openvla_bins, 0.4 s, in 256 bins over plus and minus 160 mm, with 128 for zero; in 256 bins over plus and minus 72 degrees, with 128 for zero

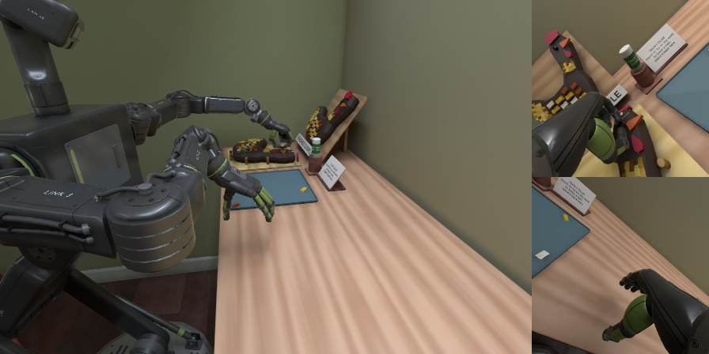R -47 94 709, 3 91 41, 100 -6 5, 88, tips 15 -5 124, 21 98 125, 4 98 126, -12 99 122, -28 99 105. L 77 -123 1228, 18 90 39, -98 13 16, 2, tips 18 -34 106, 18 -58 108, 6 -44 65, -10 -41 58, -22 -41 52. Base. Camera 461, -4 -91 -41

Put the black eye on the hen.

128 128 128 128 128 128 234 128 128 128 128 128 128 128 128 128 128 128 128 128 128 128 127 127 139 129 131 129 0 128 128 128 128 128 128 128 128 128 128 128 128 128 128 128 128 128 128
